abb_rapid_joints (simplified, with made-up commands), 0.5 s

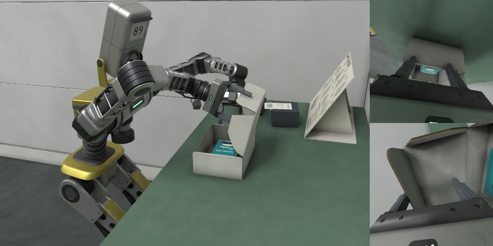R joints 132 16 -111 115 -126 77 17, 508 -16 209, 93 0 -36, -36 0 -93, 99. L joints 105 56 -97 104 -55 68 -46, 436 138 85, 1 -58 -81, 100 2 0, 76. Torso joints 231. Base. Camera 750 -1189 661, -33 86 -39, 94 34 -4
T_ROB_R: MoveAbsJ [131.9,16.2,-110.9,114.5,-126.2,77.4,17.3], v10, fine, tool0;
T_ROB_R: g_MoveTo 99.0;
T_ROB_L: MoveAbsJ [105.3,55.9,-96.6,103.6,-55.5,67.8,-45.6], v10, fine, tool0;
T_ROB_L: g_MoveTo 75.7;
Set_torso [230.9];
Set_base [0.0,0.0,0.0];

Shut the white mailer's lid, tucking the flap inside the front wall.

T_ROB_R: MoveAbsJ [123.0,11.5,-93.0,73.3,-83.4,89.6,-29.1], v400, fine, tool0;
T_ROB_R: g_MoveTo 110.0;
T_ROB_L: MoveAbsJ [105.1,55.4,-97.1,103.6,-56.2,67.7,-45.2], v10, fine, tool0;
T_ROB_L: g_MoveTo 75.8;
Set_base [0.1,0.1,0.0];
